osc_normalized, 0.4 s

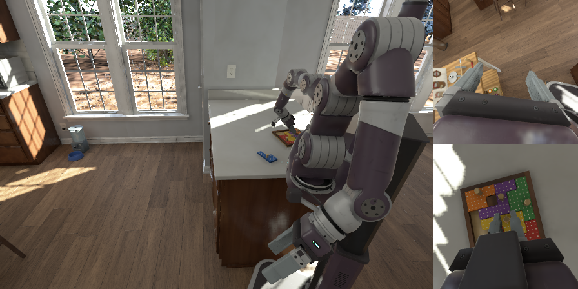R 219 -665 69, -46 -37 -81, -63 77 0, 22. L 103 483 308, 57 37 -73, 8 -91 -40, 94. Base. Camera 90 803 769, 37 -77 -51, -90 -44 1

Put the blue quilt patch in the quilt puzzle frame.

[0.052, 0.190, 0.120, -0.006, -0.006, 0.376, 0.51, 0.000, 0.002, -0.001, 0.000, 0.000, 0.000, -1.00, 0.000, 0.000, 0.000]
